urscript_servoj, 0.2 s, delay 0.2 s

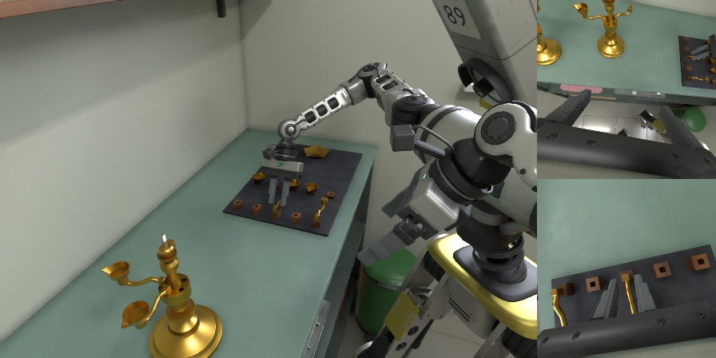R joints 84 112 -108 111 -69 50 -62, 287 -451 56, 33 36 -88, 74 -68 0, 25. L joints 115 46 -77 137 -80 73 -132, 313 47 327, 37 -44 -82, -76 -65 0, 110. Torso joints 417. Base. Camera 593 381 665, -27 -81 -52, -94 34 -3
servoj([1.4652, 1.9552, -1.8915, 1.9384, -1.2050, 0.8710, -1.0872]) # right
rq_move(196) # right
servoj([2.0123, 0.7992, -1.3365, 2.3949, -1.4039, 1.2777, -2.2981]) # left
rq_move(0) # left
set_torso([0.417])
set_base([0.000, 0.000, 0.0000])

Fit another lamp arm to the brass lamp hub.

servoj([1.4585, 1.9418, -1.9174, 1.9280, -1.2022, 0.8396, -1.1000]) # right
set_base([0.000, 0.000, -0.0003])
